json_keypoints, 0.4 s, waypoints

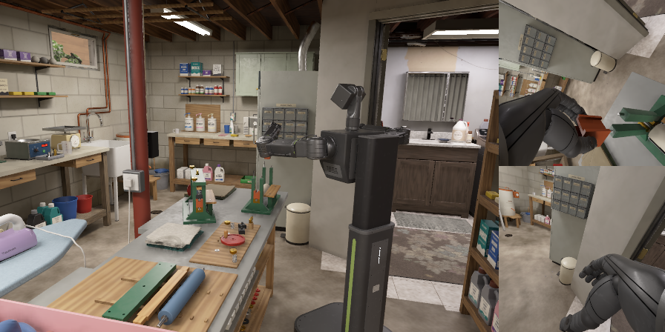R 575 -506 310, 36 30 -88, 74 -67 7, 64, tips 13 1 104, 18 77 106, 3 78 106, -10 78 102, -23 77 91. L 680 47 299, 29 28 -91, -65 76 3, 24, tips 13 -19 104, 18 -56 106, 4 -56 105, -11 -56 102, -23 -52 92. Base. Camera -1109 1301 667, 83 -52 -20, -52 -85 2
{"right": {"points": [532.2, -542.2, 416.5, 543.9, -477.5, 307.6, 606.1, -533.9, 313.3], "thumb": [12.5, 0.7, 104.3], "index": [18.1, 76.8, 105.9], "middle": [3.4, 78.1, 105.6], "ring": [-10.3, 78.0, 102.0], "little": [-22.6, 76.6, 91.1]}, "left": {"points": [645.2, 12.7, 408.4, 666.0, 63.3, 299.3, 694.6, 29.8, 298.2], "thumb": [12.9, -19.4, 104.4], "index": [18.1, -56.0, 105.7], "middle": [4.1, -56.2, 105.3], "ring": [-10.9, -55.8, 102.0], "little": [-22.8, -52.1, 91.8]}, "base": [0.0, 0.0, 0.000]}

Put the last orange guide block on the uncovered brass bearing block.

{"right": {"points": [531.8, -541.2, 417.3, 543.6, -476.6, 308.4, 605.6, -532.7, 314.1], "thumb": [12.5, 0.8, 104.3], "index": [18.1, 77.0, 105.9], "middle": [3.3, 77.9, 105.6], "ring": [-10.3, 78.0, 101.9], "little": [-23.3, 79.6, 89.7]}, "left": {"points": [658.2, -0.5, 393.0, 682.7, 45.0, 283.8, 702.1, 23.1, 282.9], "thumb": [13.2, -40.3, 98.3], "index": [17.5, -44.1, 102.4], "middle": [3.4, -50.8, 102.9], "ring": [-10.7, -52.5, 101.0], "little": [-22.9, -52.2, 91.8]}, "base": [-0.1, 0.0, 0.000]}
